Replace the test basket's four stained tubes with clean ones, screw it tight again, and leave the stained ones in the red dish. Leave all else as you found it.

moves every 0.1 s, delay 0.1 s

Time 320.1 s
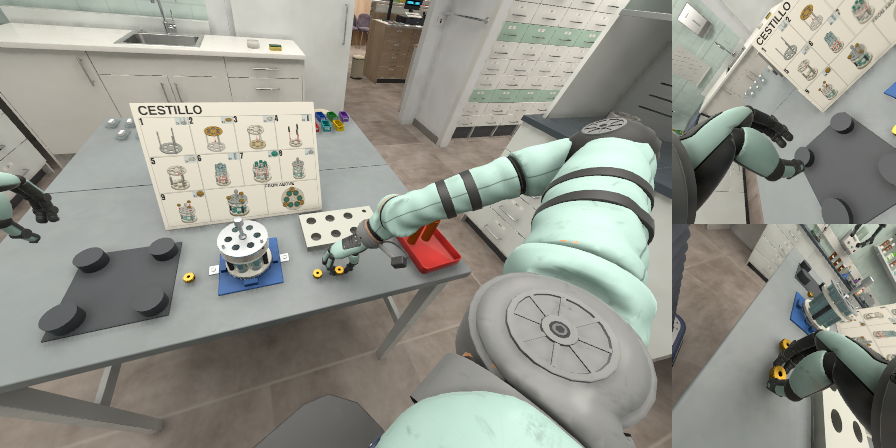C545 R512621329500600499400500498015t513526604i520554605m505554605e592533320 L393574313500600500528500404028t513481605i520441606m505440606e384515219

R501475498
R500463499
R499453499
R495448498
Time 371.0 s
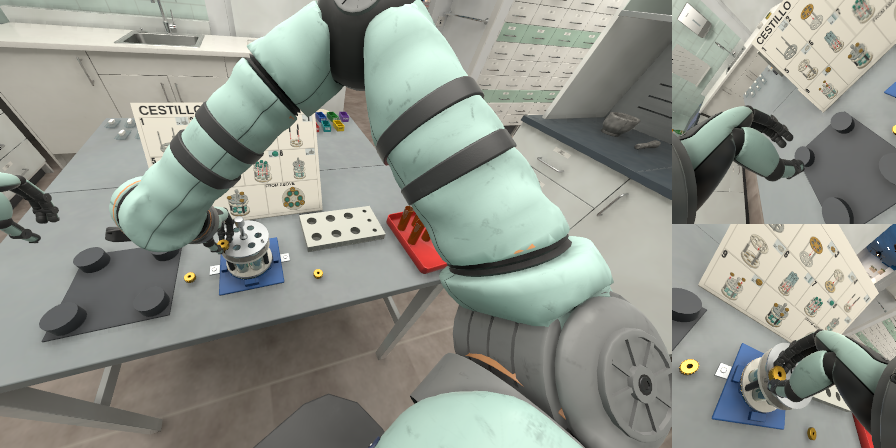C545 R450596325500600500510500600015t511526604i520554605m506554605e506507316 L393574313500600500528500404028t513481605i520441606m505440606e385515219

hold
hold
R501498499500499500500t502506499i500498499m500497499
R501498499500494500500t500501500i500499500m500499500
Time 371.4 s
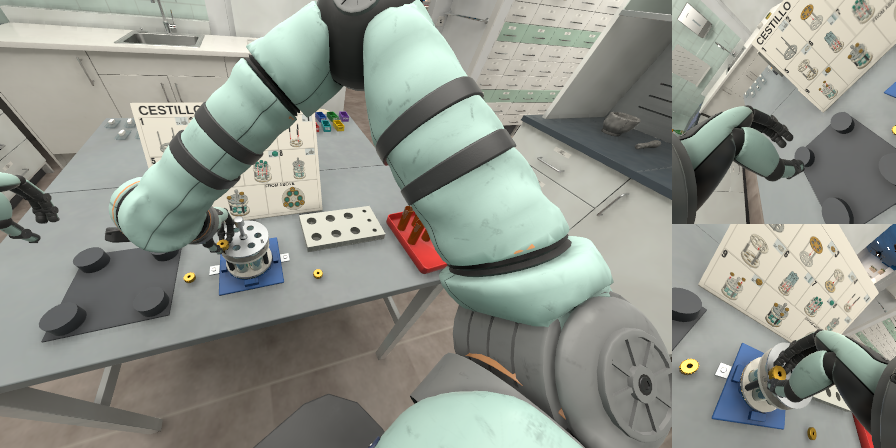C545 R450596325500600500509500600015t512526604i520554605m505554604e506507316 L393574313500600500528500404028t513481605i520441606m505440606e385515218

R501498499500477500500t500499500i500501500m500501500
R501498500500460500500t500498500i500501500m500501500
R501498500500451500500i500501500m500501500
R502499500500449500500
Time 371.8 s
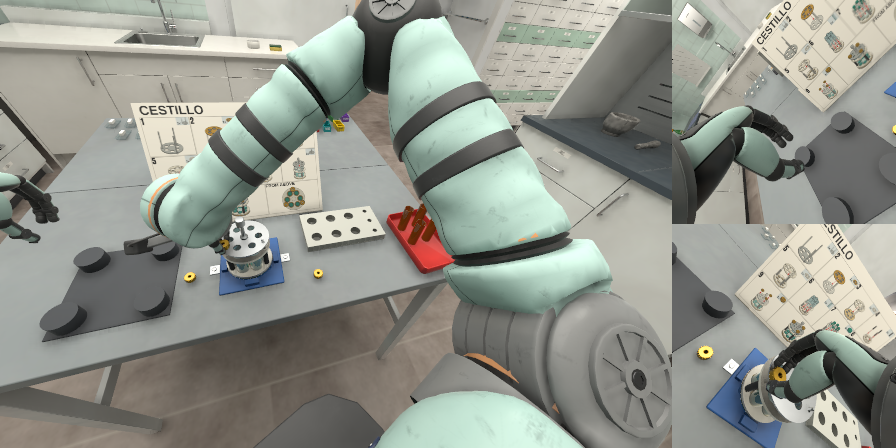C545 R450596325500600500467500594019t513524604i520555605m505556605e514509323 L393574313501600500528500404028t513481605i520441606m505440606e385515219

R503499500499450501500t499500500i500499500
R502499500499450501500i500499500e541517517
R502499500500453500500
R502499500499456500500
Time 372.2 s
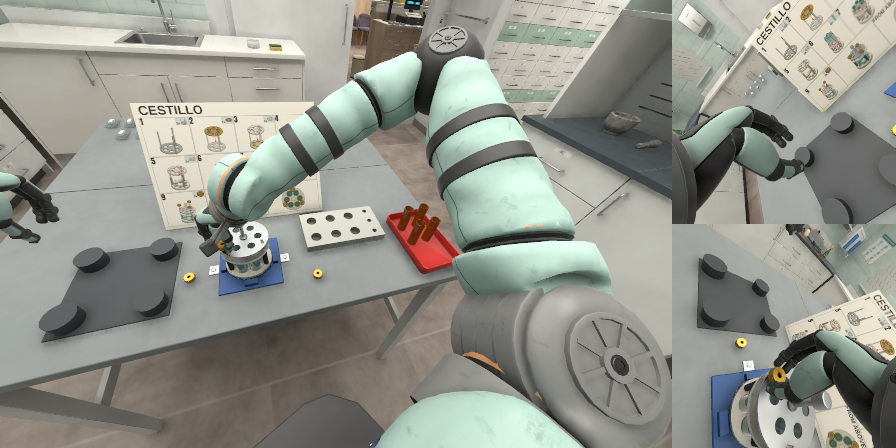C545 R450596325501600500411501545019t512523604i520555605m505556605e533517332 L393574313500600500528500404028t513481605i520441606m505440606e385515218

R501499500499459501500i500501500e514512506
R499499500499461501500e513533513
R500499500499464501500
R501498500499477501500
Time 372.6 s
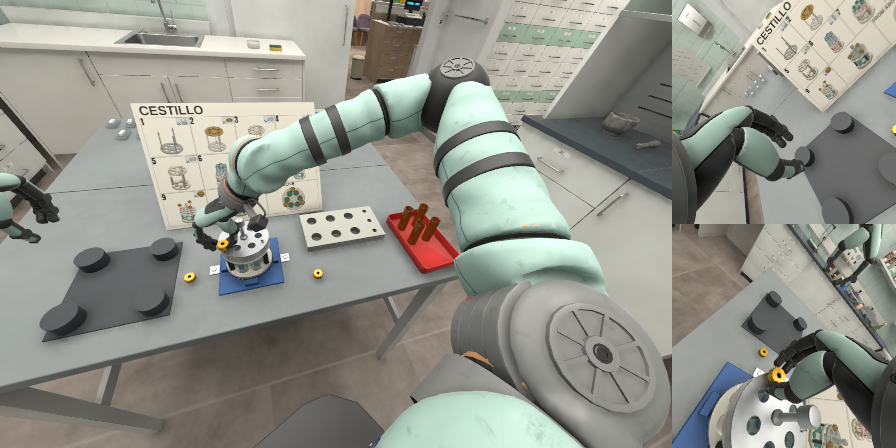C545 R451596326501600501401501486020t512523604i520556605m505556605e541525336 L393574313500600500528500404028t513481605i520441606m505440606e385516219

R500499499499492501500
R500499498
Rt501500500
hold
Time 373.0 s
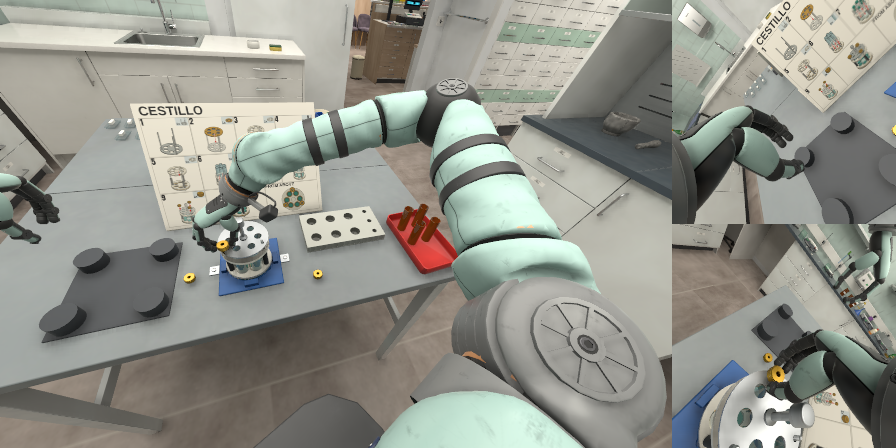C545 R450596326500600500404500472020t512523604i520556605m505556605e542531338 L393574313500600500528500404028t513481605i520441606m505440606e385515218

hold
Ri500496500m501496500
hold
Ri500498500m500498500
R501498499500504500500t501505499i500500499
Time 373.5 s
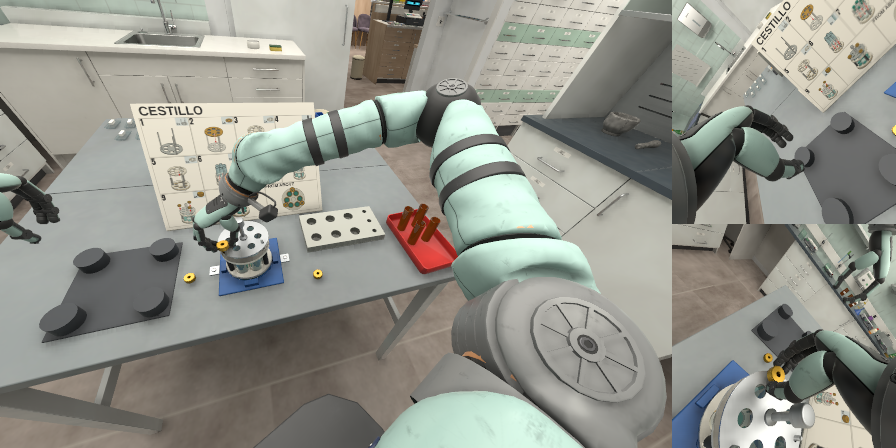C545 R450596326500600500404500473018t512523604i520554605m506554605e542531338 L393574313500600500528500404028t513481605i520441606m505440606e385515218

R501499499500518499500t501509498i499498499m500498499
R501499498500532499500t501511497i499496499m500497498
R501498497500540500500
R500498497500543500500i499495499m500496499
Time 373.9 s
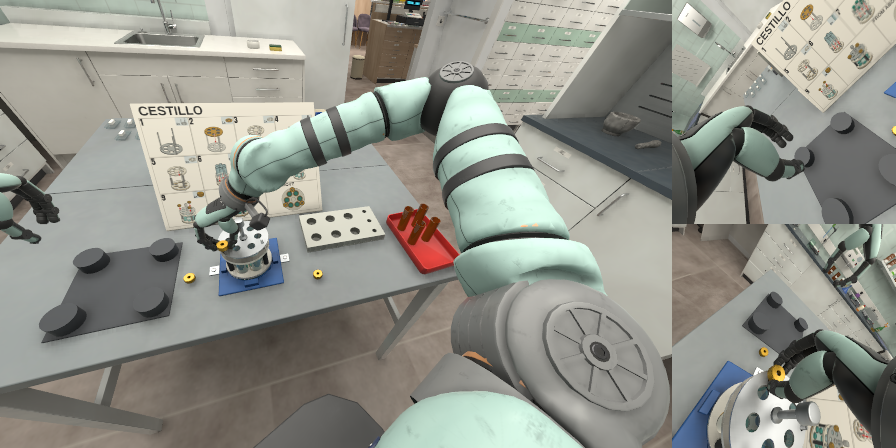C545 R451597326501600500400501498016t512525604i520554605m505553605e541524335 L393574313500600500528500404028t513481605i520441606m505440606e385515218

R499498498501545501500t503508498
R500498498501548501500m500495498
R500498498501550500500e459482484
R499498498501551499500
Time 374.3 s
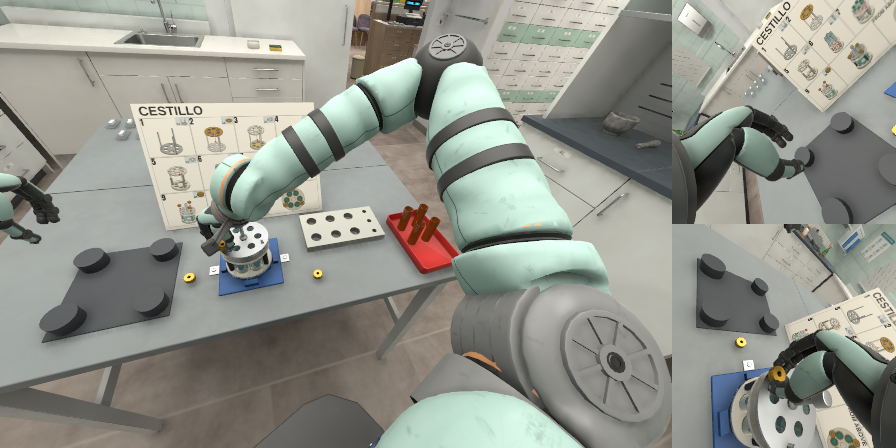C545 R451596325500600499421501562015t511525604i519554605m506553605e532518333 L393574313500600500528500404028t513481605i520441606m505440606e385515218

R499497498501551499500
R499498498501551500500e450482466
R500498498501545500500
R500497498501526499500
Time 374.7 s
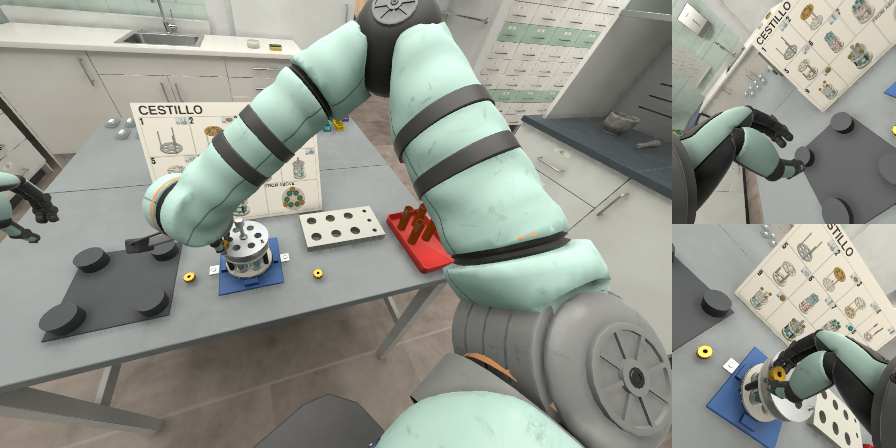C545 R451596325499600499487501599015t511525604i519553605m506553605e512509321 L393574313500600500528500404028t513481605i520441606m505440606e385515218

hold
hold
hold
R501498499500499500500t502506499i500497499m500497499
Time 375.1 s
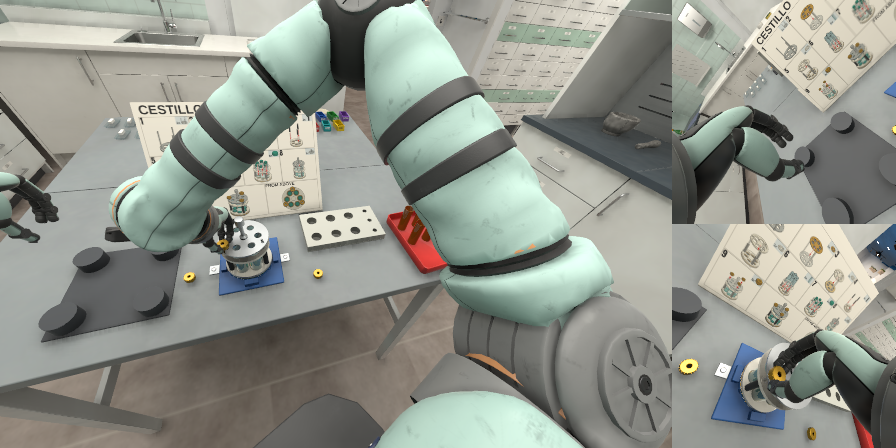C545 R451596325500600500509500600015t511526604i519553605m506554605e506507316 L393574313500600500528500404028t513481605i520441606m505440606e385515218

R500498499500495500500t500501500i500499500m500499500
R500498499500477500500t500499500i500501500m500501500
R501498499500459500500t500499500i500502500m500501500
R502499499500451501500t500499500e542516530
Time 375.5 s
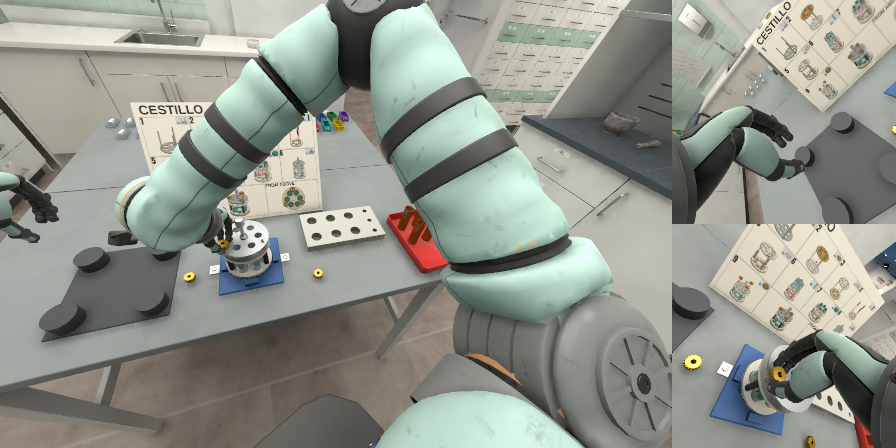C545 R450596325500600500494500600017t511525604i520554605m506555605e510508319 L393574313501600500528500404028t513481605i520441606m505440606e385515219

R502499500499450501500
R502499500499449500500
R502499500500450500500
R502499500500453501500e532512511
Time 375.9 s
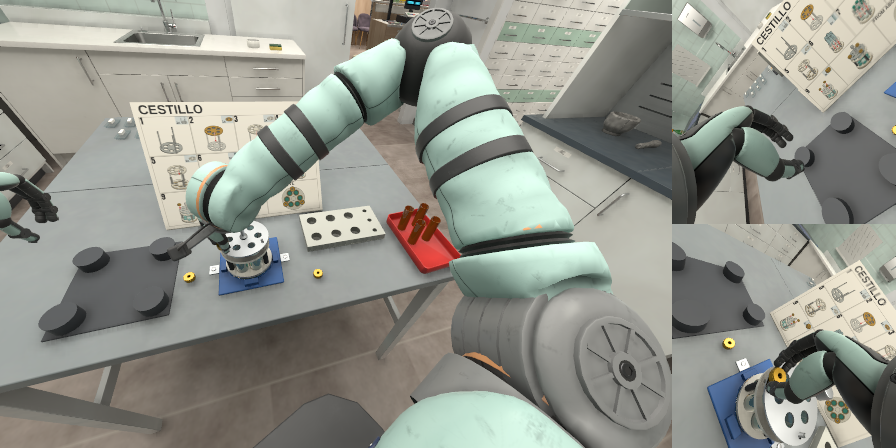C545 R450596325501600500427501568020t511523604i520556605m506556605e529515331 L393574313500600500528500404028t513481605i520441606m505440606e385515218

R502499500499456501500
R501499500499458500500e513512506
R500499501500460501500e512531512
R500498500499464501500e510543514
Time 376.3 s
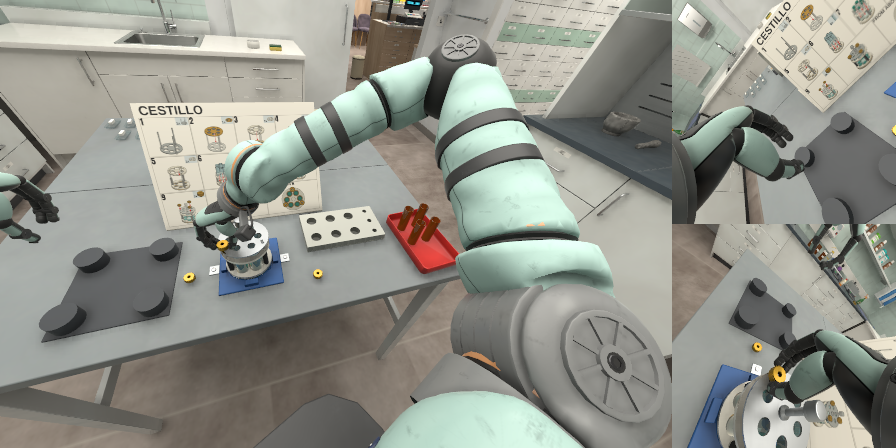C545 R451596325502600501400501507020t511523604i520556605m506556605e539520334 L393574313500600500528500404028t513481605i520441606m505440606e385515218

R501498500498478501500
R501499499499492501500
R500499498
hold
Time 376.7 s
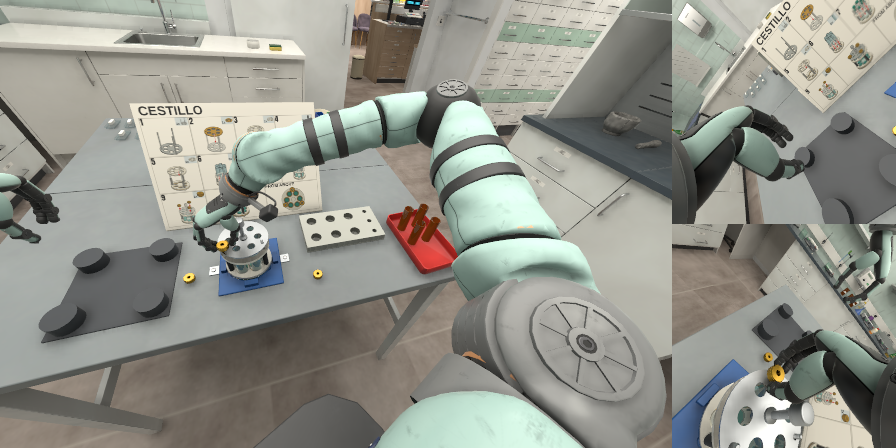C545 R451596325500600500404500472020t511523604i520556605m506555605e542531337 L393574313500600500528500404028t513481605i520441606m505440606e385515218

Rm500501500
hold
Rt502500500i500495500m500496500
Rt502504500i500498500m500498500
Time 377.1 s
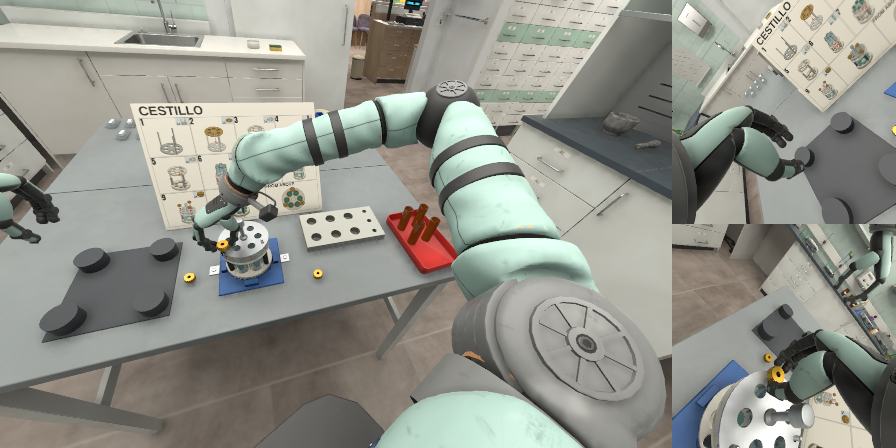C545 R450596326500600500404500472020t511523604i520556605m506556605e542531338 L393574313500600500528500404028t513481605i520441606m505440606e385515218

Rt502508498i500497499m500496498
R501498499500501500500t501511497i499496498m499496498
R501499499500511500500t501509498i499497499m500497499
R500499498500526500500t501506499m500498500e493473492
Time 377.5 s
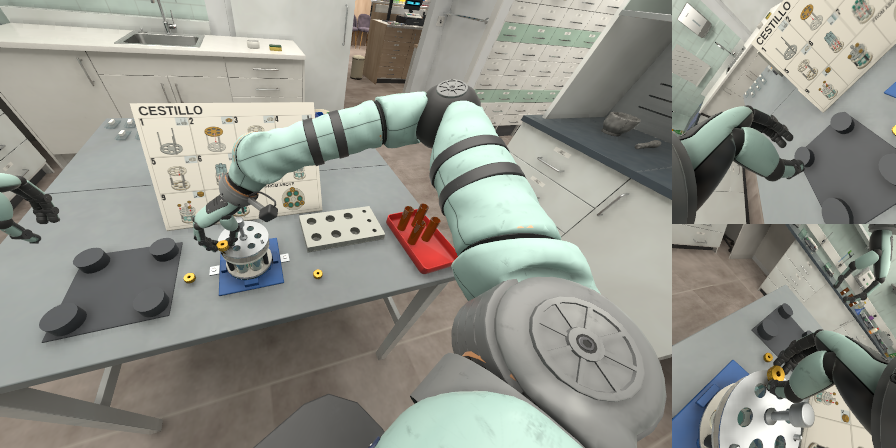C545 R451596326500600500403500475015t512525604i520554605m505553604e542531338 L393574313500600500528500404028t513481605i520441606m505440606e385515218

R501498497500536500500m500499500
R501498497500541499500t502507498
R500498498500542500500t503508498i500496499m500497499
R499498498501545501500
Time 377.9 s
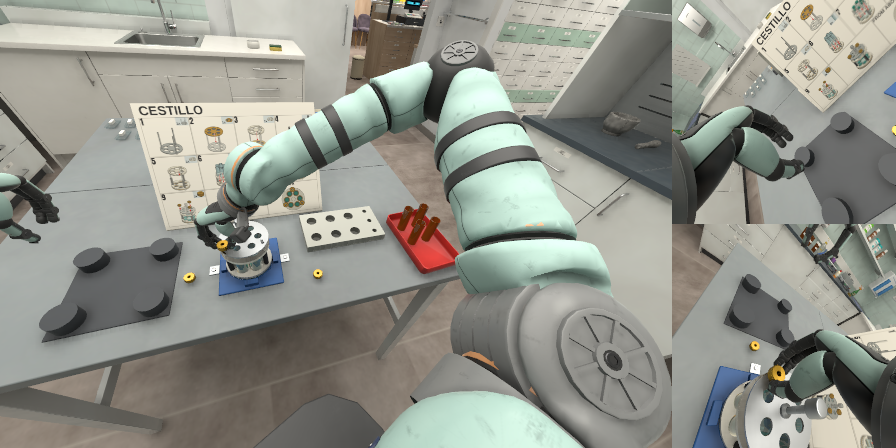C545 R451596325501600499404501529016t511525604i520554605m505554605e539520334 L393574313500600500528500404028t513481605i520441606m505440606e385515218

R499498498501549500500m500496498e464485488
R499498498500550500500t503510497i499495498m500495498
R499498498501551500500i499495499
R499498498501551499500e449481469
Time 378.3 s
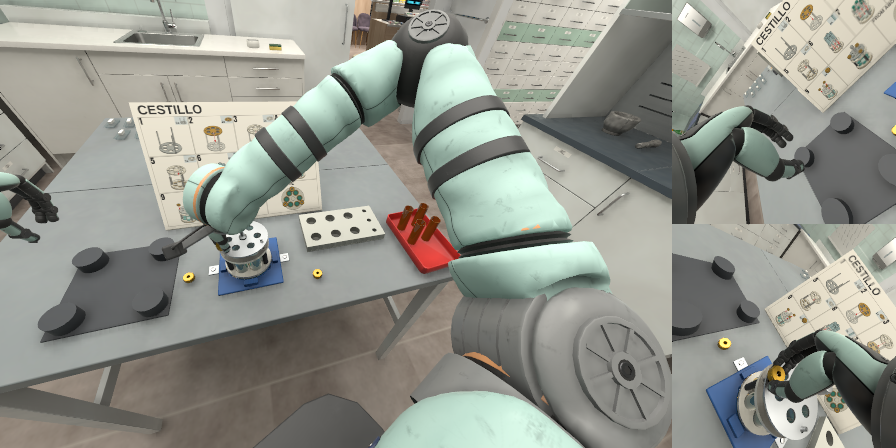C545 R451596325499600498449501586015t511525604i520553605m505553605e526514329 L393574313500600500528500404028t513481605i520441606m505440606e385515218

R499498498501551499500e449480462
R499498498501538499500
R500497499501517499500
R501498499
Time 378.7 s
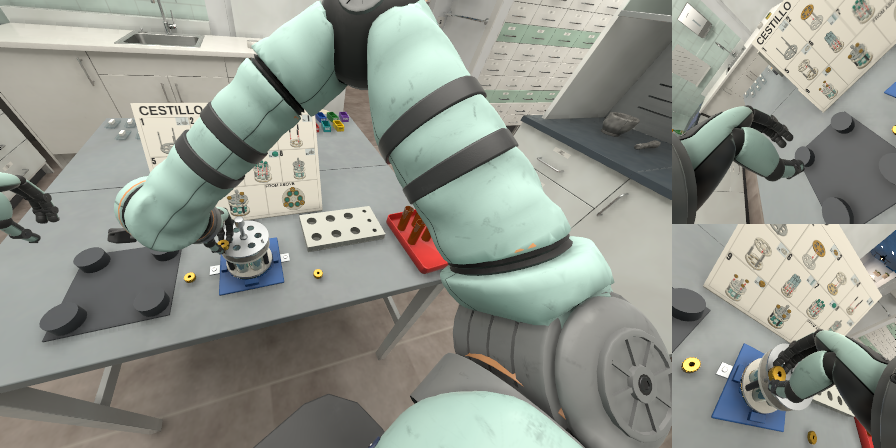C545 R450596325499600500508500600015t511526604i520553605m506554605e507507317 L393574313501600500528500404028t513481605i520441606m505440606e385515219

hold
Rt504509498
Rt502504499i500498499m500497499
R500498499500498500500t499500500i500501500m500501500
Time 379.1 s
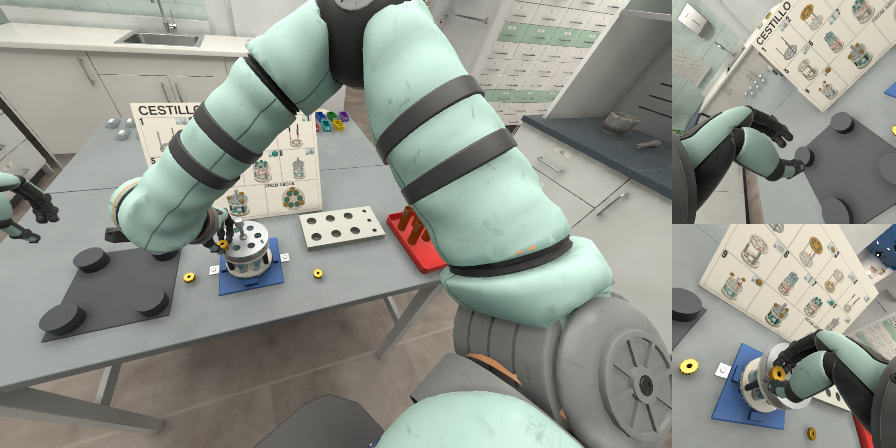C545 R450596325500600500509500600015t511526604i520553605m506554605e506507316 L393574313500600500528500404028t513481605i520441606m505440606e385515218

R500498499500485500500t499499500
R501499499500465500500t500498500i500502500m500502500
R502499500500453500500
R503499500500450500500
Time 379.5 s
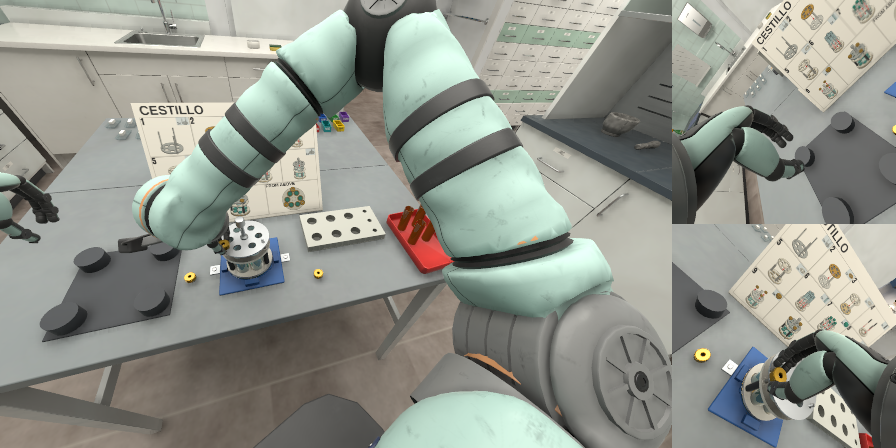C545 R450596325501600500474500597019t511524604i520555605m506557605e512508321 L393574313501600500528500404028t513481605i520441606m505440606e385515219

R503499500499450501500
R502499500499449501500e543519520
R502499501500451501500
R501498500500455500500t501500500i500501500
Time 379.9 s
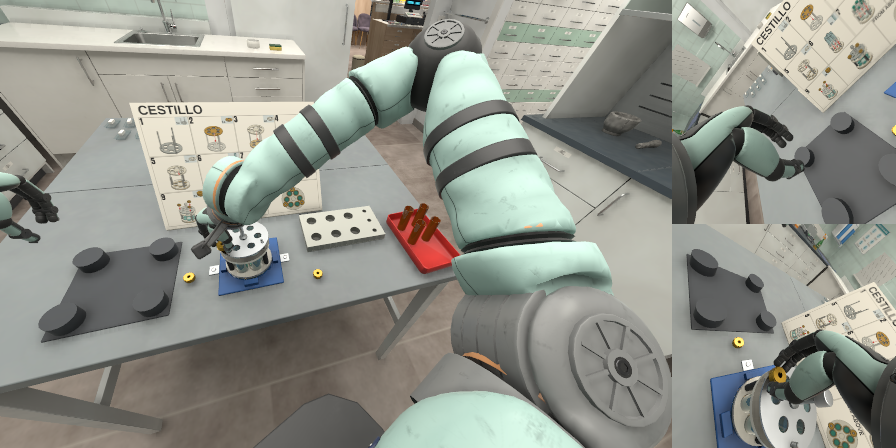C545 R450596325501600500414501552020t511523604i520556605m506557605e531516331 L393574313500600500528500404028t513481605i520441606m505440606e385515218

R501498500499457500500t501499500
R500498500499459501500e513523510
R499498501500462501500e512543516
R501499500499472501500
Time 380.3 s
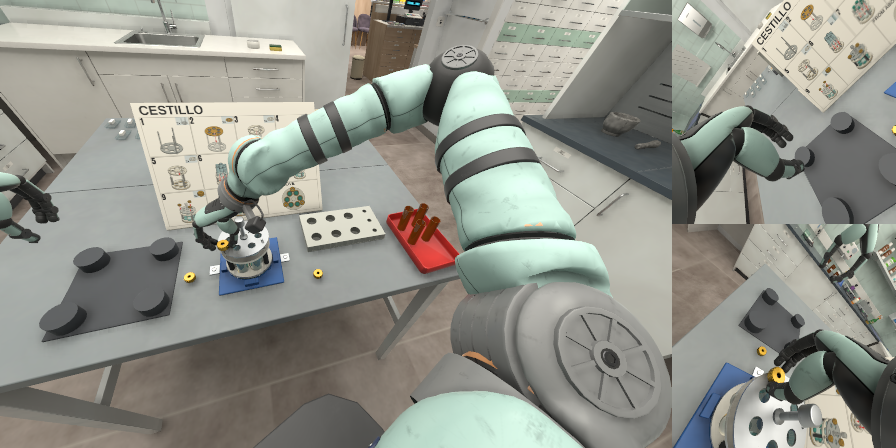C545 R451596325501600501400501491022t512522604i520557605m506557605e540521335 L393574313500600500528500404028t513481605i520441606m505440606e385515219

R501499500498487501500
R500497499499496501500
R501498497
Rt501500500m500499500
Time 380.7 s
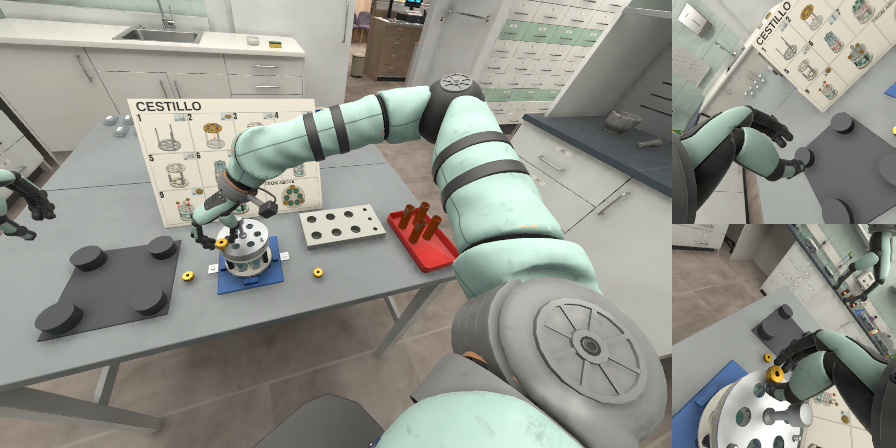C545 R451595325500600500404500472022t512522604i520557605m506557605e543529337 L394573312500600500528500404028t513481605i520441606m505440606e385515217

Rt501504500i500496500m500495500
hold
R500499500500501500500i500495500
Ri499500500m500499499
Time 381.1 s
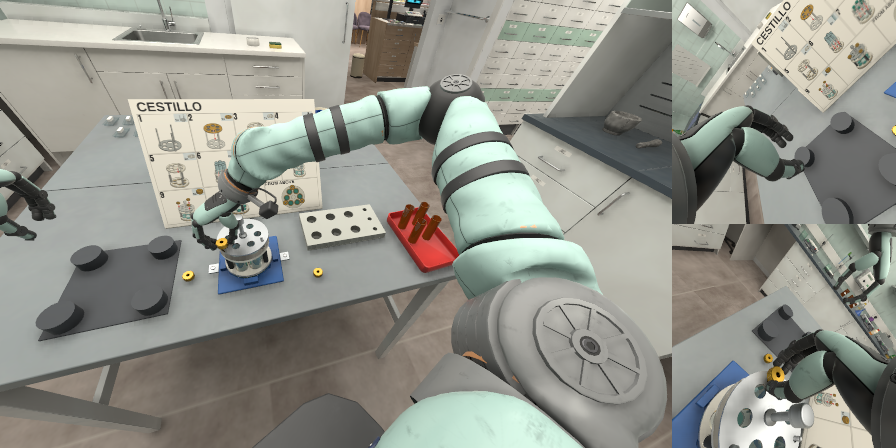C545 R451595325500600500404500472017t513524604i520554605m506554606e543530337 L394573312500600500528500404028t513481605i520441606m505440606e385515218

R501499499t500506498i499499499m500497498
R501499499500501500500t500509498i499498499
R501499499500512500500
R500499499500528500500t501509498i500496499m499495499
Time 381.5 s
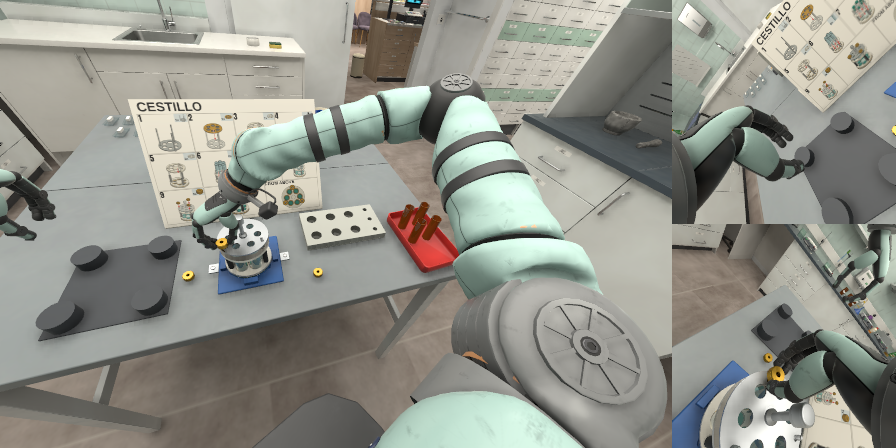C545 R451595325500600500403500476016t513525604i520554605m506553605e543529337 L394573312500600500528500404028t513481605i520441606m505440606e385515218

R501499498500538499500i499495499
R501499497500542499500
R500498498501543500500t502509498m500495498
R499498498501545501500
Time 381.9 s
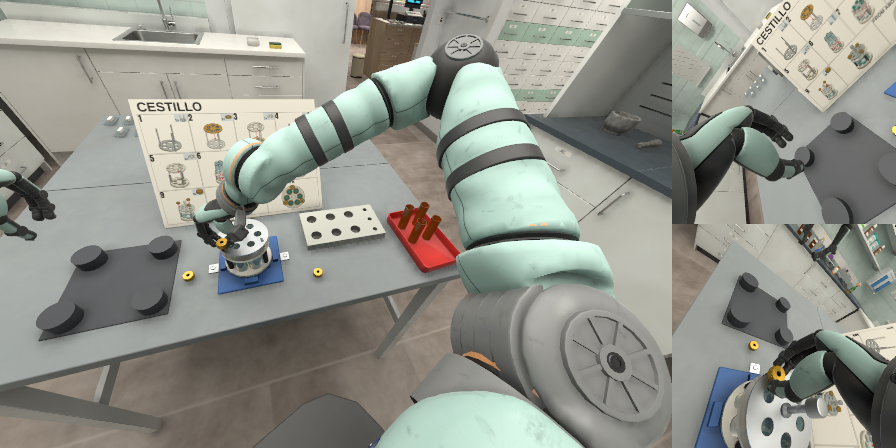C545 R451595325501600499405501532015t511525604i520554605m505553605e539519334 L394573312500600500528500404028t513481605i520441606m505440606e385515218

R499499498500547501500
R499498498500548500500
R500498498501543499500
R500498498502526499500
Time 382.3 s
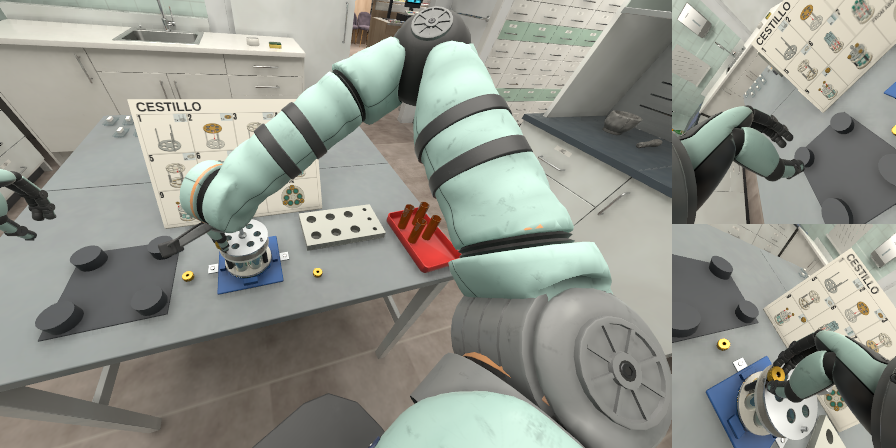C545 R451595325499600499449501586015t511525604i519553605m505552605e526514329 L394573312500600500528500404028t513481605i520441606m505440606e385515218

hold
hold
Rt504509497
R500498499500499500500t502504499i500498499m500498499
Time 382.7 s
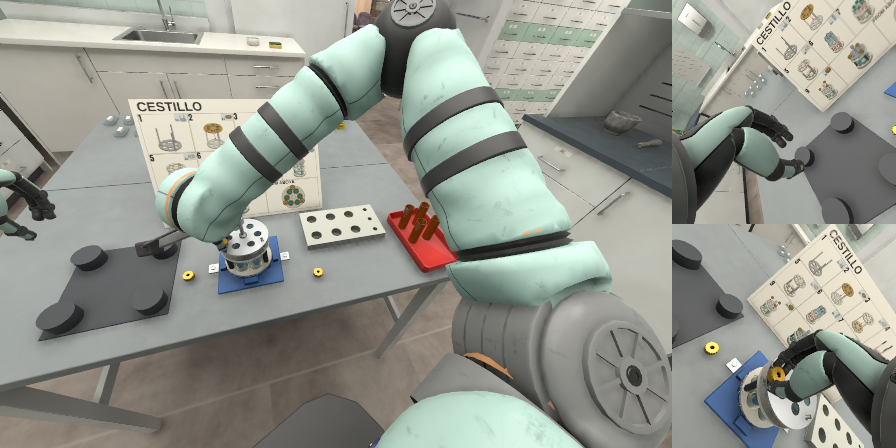C545 R451595325500600500462500592015t511525604i519553605m505553605e520511326 L394573312500600500528500404028t513481605i520441606m505440606e385515218

R500499499500495500500t499500500i500500499m500501500
R500499499500481500500t499499500i500501500
R501498499500466500500t500499500i500502500m500502500
R502499500500459500500t500498500i500503501m500502500
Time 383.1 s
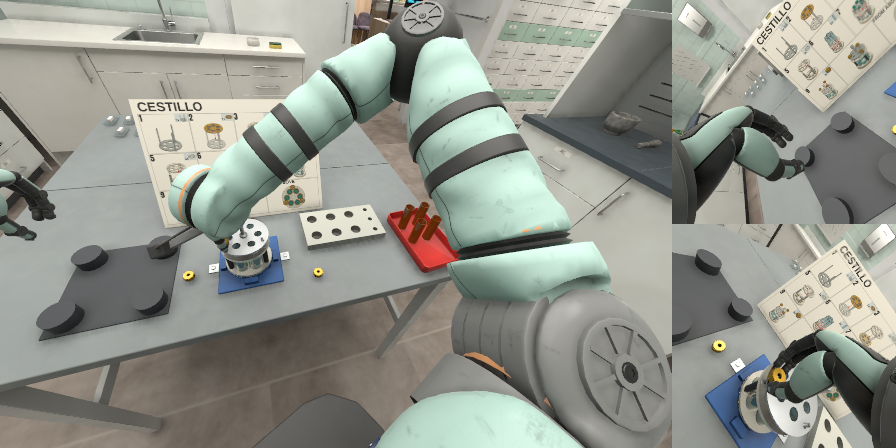C545 R451595325500600500444500583018t511523604i520554605m505555606e523513328 L394573312501600500528500404028t513481605i520441606m505440606e385515218

R502499500500457500500i500502500e534515514
R502499500499457500500
R502499500499460500500t501500500
R501499500500475501500
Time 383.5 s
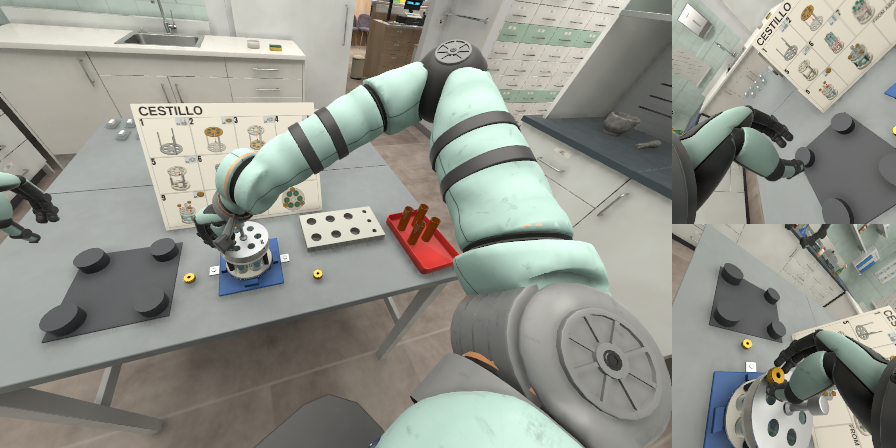C545 R450596325501600500405501533022t511522604i520556605m505556606e536520334 L393574313500600500528500404028t513481605i520441606m505440606e385515218

R499498500
Rt501500500i500501500
hold
hold
hold
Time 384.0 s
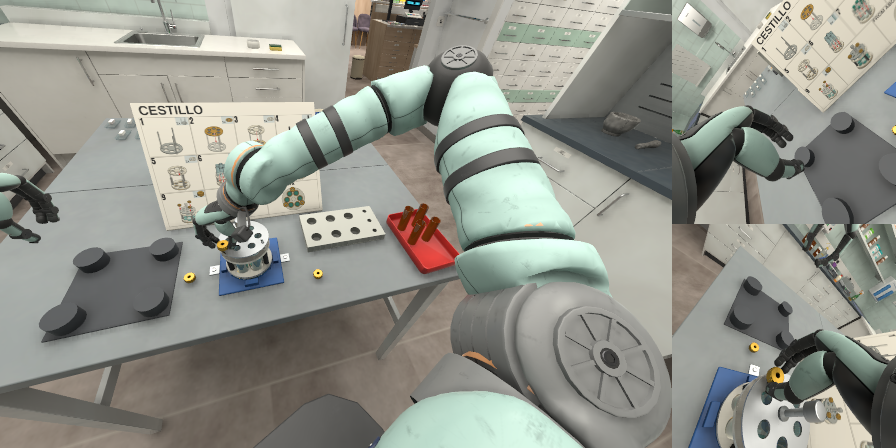C545 R450596325500600500402500519022t512522604i520557605m505556606e540521335 L393574313500600500528500404028t513481605i520441606m505440606e385515218

R502499499
R502499499500499500500
hold
hold
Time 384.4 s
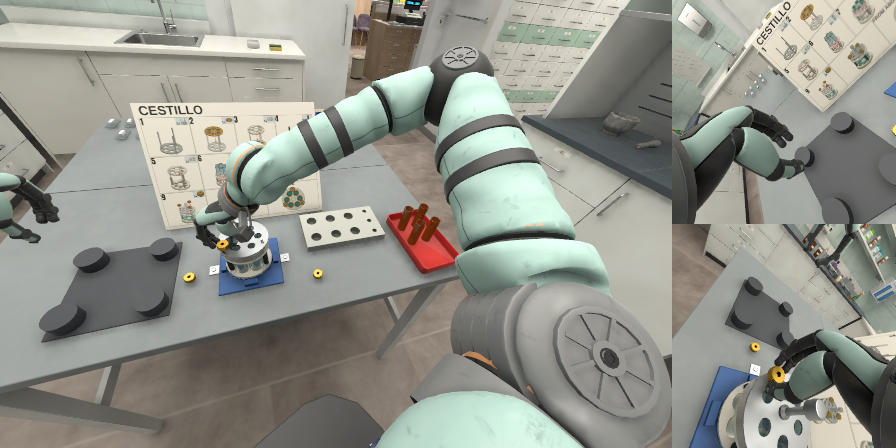C545 R451596325500600500402500518022t512522604i520557605m505556606e540522335 L393574313500600500528500404028t513481605i520441606m505440606e385515218

Rt501503500i500499500m500497499
Rt501505500i500497500m500495499
R501498499500501500500i500497500m500496500
Rt500499500i500497500m500501500
Rt500501500i501500500m500499500
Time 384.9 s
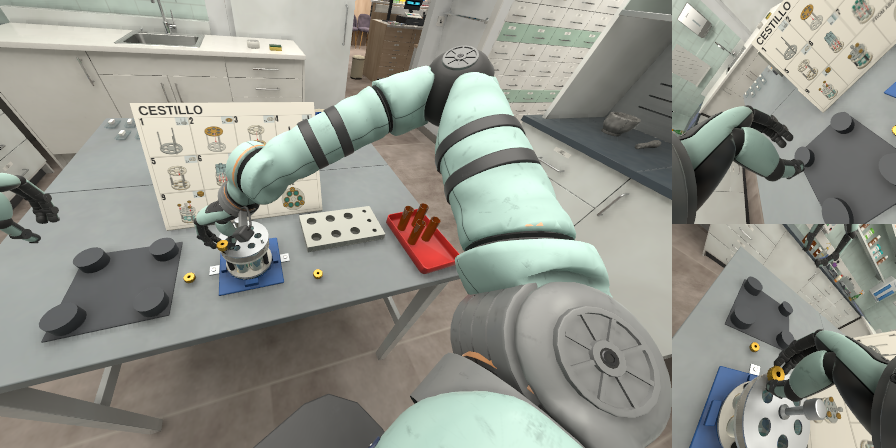C545 R451596325500600500402500519017t513524605i520555605m505554606e540521335 L393574313500600500528500404028t513481605i520441606m505440606e385515218

R501499498500503500500t500505499i500499500m500497499
R501499498500519500500t501509498i499498500m500496499
R500499498500535500500i499497499
R500498498500542500500i499496499m500495498e472489492
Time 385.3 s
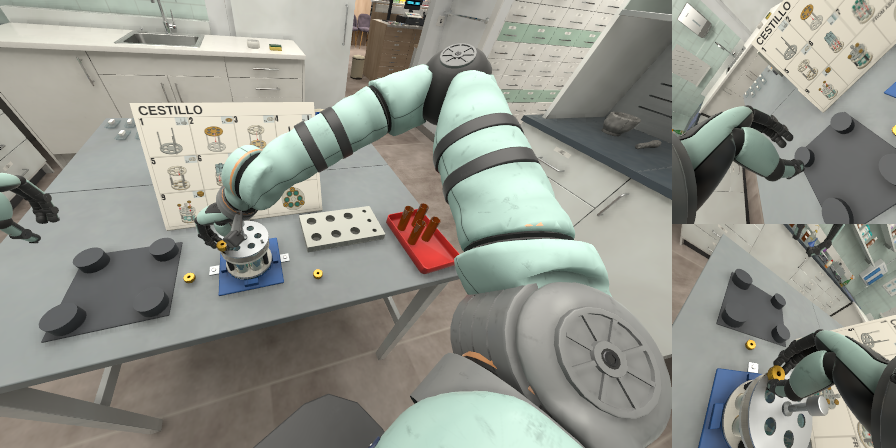C545 R451596325500600499407501538016t512526604i520555605m505554605e539521334 L393574313500600500528500404028t513481605i520441606m505440606e385515218

R500498498500543500500t501508498
R499498498501543500500t501509498i500496499m500494498
R500498499501540500500t501509497
R500498499501525500500t502510497
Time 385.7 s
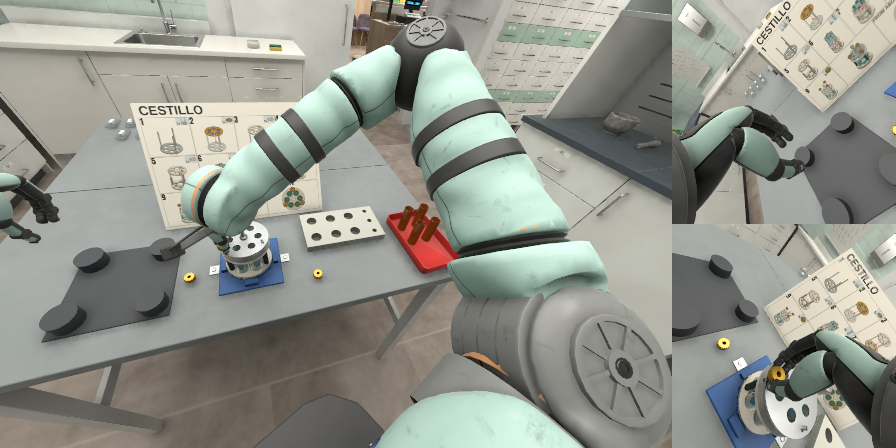C545 R451596325500600499448501586015t512526604i520554605m505553605e526516330 L393574313500600500528500404028t513481605i520441606m505440606e385515218

R500498499501509500500
R501498499
hold
Rt502507498i499498499m500496498
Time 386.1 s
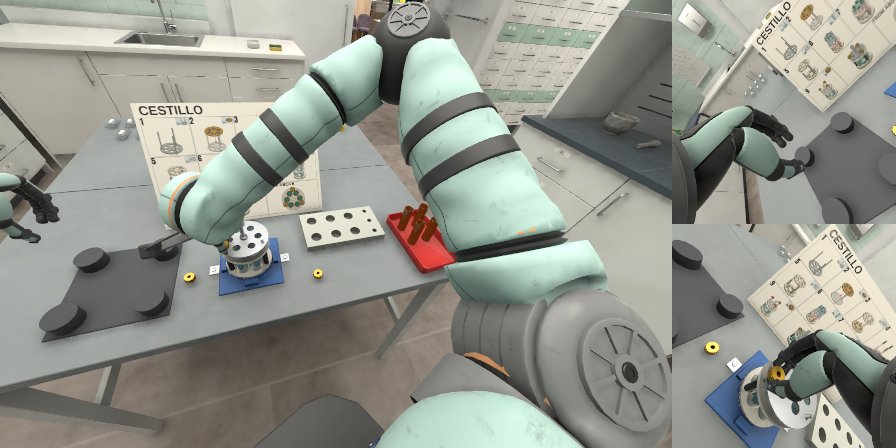C545 R451596325500600500462500592015t512526604i520554605m505554605e520513327 L393574313500600500528500404028t513481605i520441606m505440606e385515218

R500498499500499500500t500502500i500499500m500499500
R500498499500496500500t500499500i500501500m500501500
R501498499500481500500t500499500i500501500m500501500
R501499499500465500500t500499500i500502500m500502500e530515516
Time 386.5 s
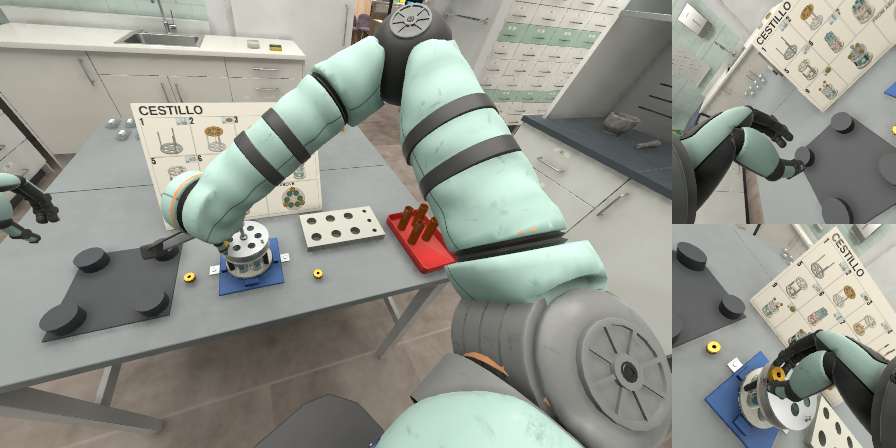C545 R451596325500600500455500589018t511524605i520554605m505555606e520513328 L393574313500600500528500404028t513481605i520441606m505440606e385515219

R502499500500459500500t500498500i500502500
R502499500500457500500i500501500
R502499500500457500500
R501498500499460501500m500501500e518506504
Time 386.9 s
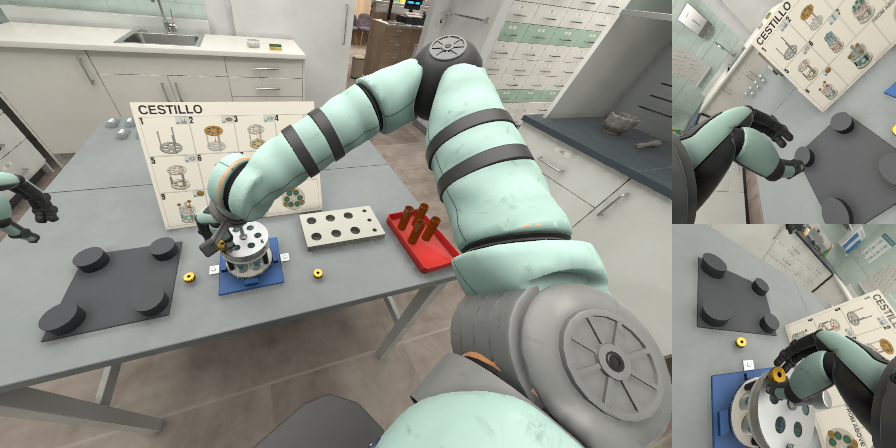C545 R451596325501600500412501547021t511522605i520556605m505556606e534519333 L393574313500600500528500404028t513481605i520441606m505440606e385515218

R500498500499475501500t501500500
hold
R501499499
hold
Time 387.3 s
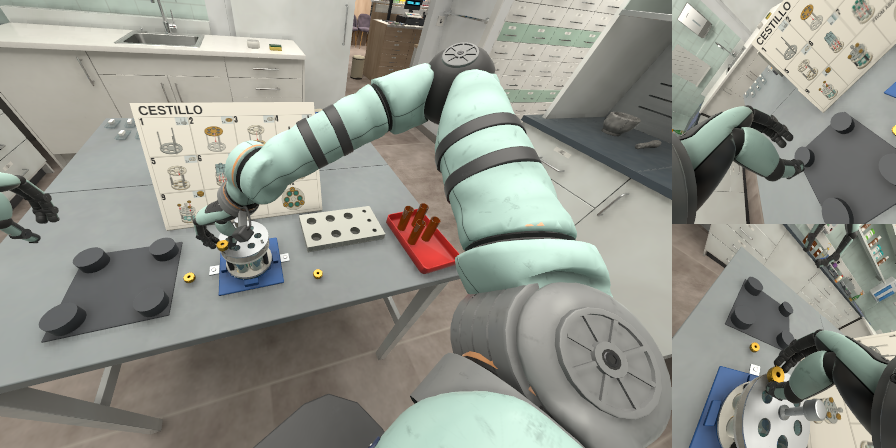C545 R451596325500600500402500518022t512522605i520556605m506557606e540521334 L393574313500600500528500404028t513481605i520441606m505440606e385515218

Rt501503500i500498500m500496499
Rt500505500i500496500m500494499
Rm500495500
Rt500502499i499500500m500499500
Rt501506498i499499499m500498498
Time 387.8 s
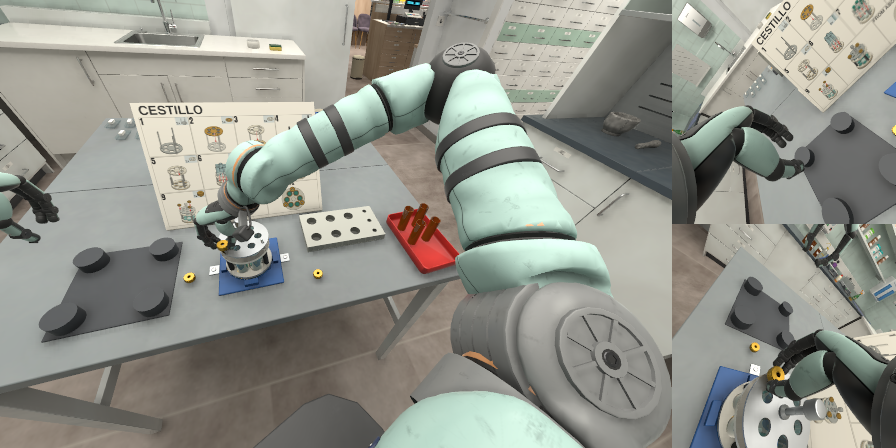C545 R451596325500600500402500519017t512524605i520555605m506554606e540521334 L393574313500600500528500404028t513481605i520441606m505440606e385515218

Rt501511497i499497499m500496498
R501499499500504500500i500496499
R501499499500519500500i500495499m499495498
R500499498500535500500m499494498
R500498498500542500500
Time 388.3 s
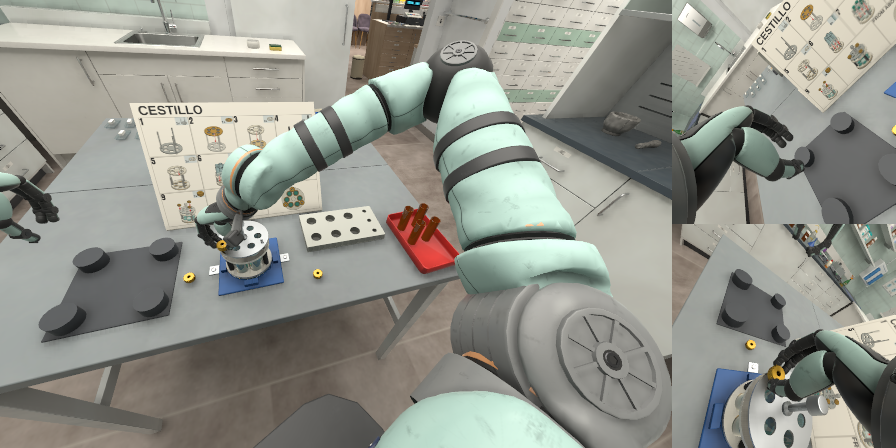C545 R451596325500600499407501538015t512526604i520554605m505554605e539520334 L393574313500600500528500404028t513481605i520441606m505440606e385515218

R500498498501543500500
R500499499501543500500
R500498499501540500500e461484481
R500498499501525500500
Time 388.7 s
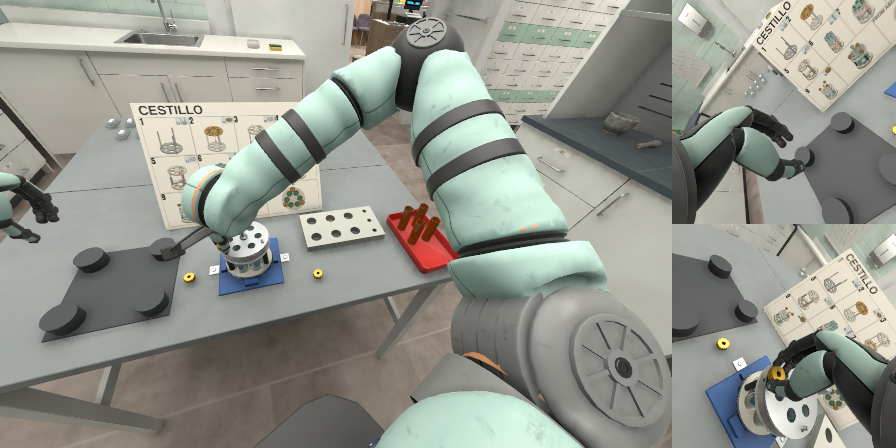C545 R451596325499600499449500586015t512526604i520553605m505554605e526516330 L393574313500600500528500404028t513481605i520441606m505440606e385515218

hold
Rt503510497
hold
Rt502506498i499498499m500497498
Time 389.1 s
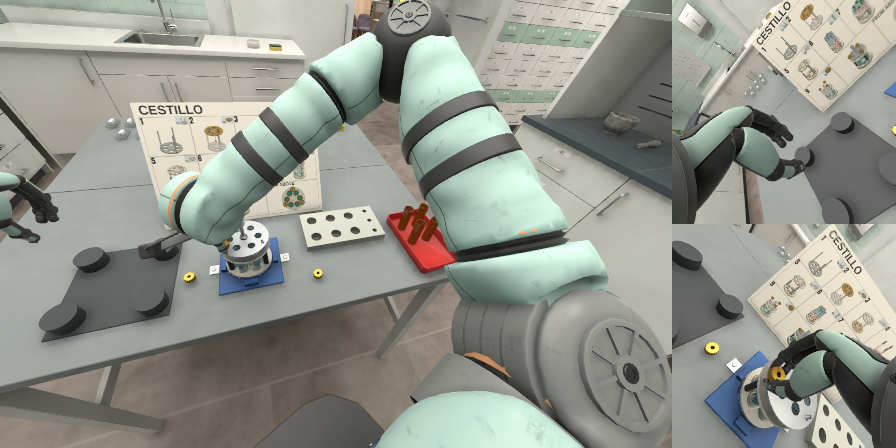C545 R451596325499600500462500592015t512526604i520553605m505554605e519513327 L393574313500600500528500404028t513481605i520441606m505440606e385515218

Rt500502500i500499500m500499500
R501498499500496499500t499500500i500501500m500501500
R501498499500480500500t499499500i500501500m500501500
R501499499500465500500t500498500i500502500m500502500
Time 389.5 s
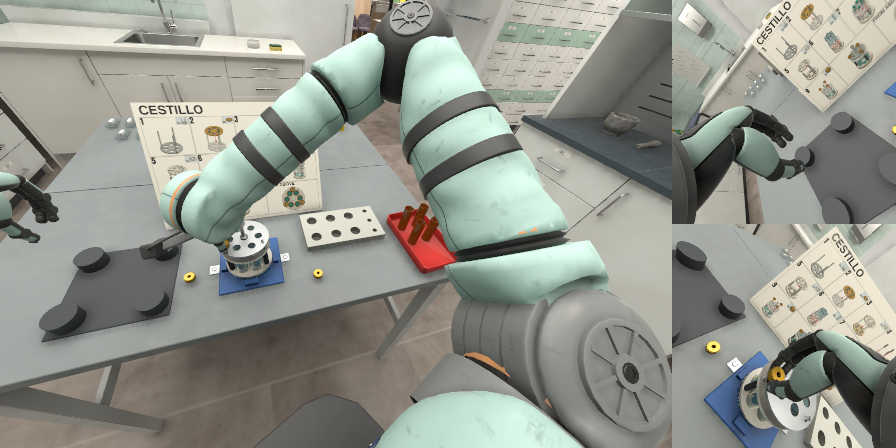C545 R451596325500600500455500589017t511524605i520554605m505555605e520513327 L393574313501600500528500404028t513481605i520441606m505440606e385515219

R502499500499459500500i500502500m500502500
R503499500499457500500i500501500e534516513
R502499500500457501500t500499500
R501498500500460501500t501499500
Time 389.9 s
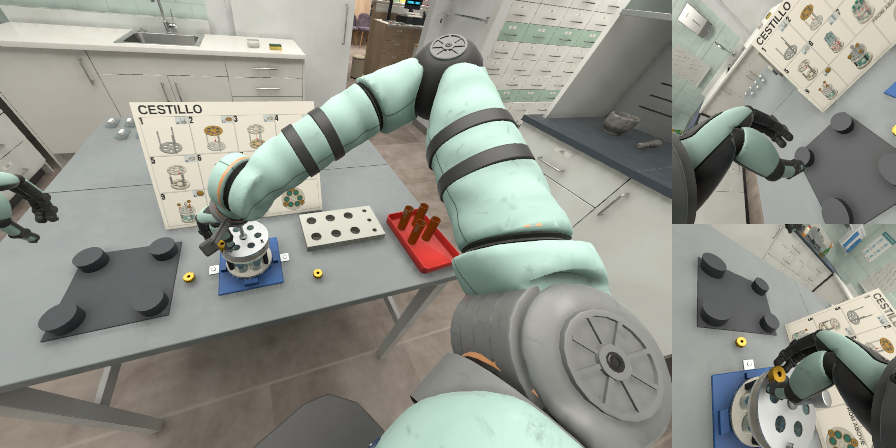C545 R451596325501600500412501547021t511523605i520556605m505557605e534519333 L393574313500600500528500404028t513481605i520441606m505440606e385515218

R500498500500475501500
R500498499499491501500i500501500
hold
hold
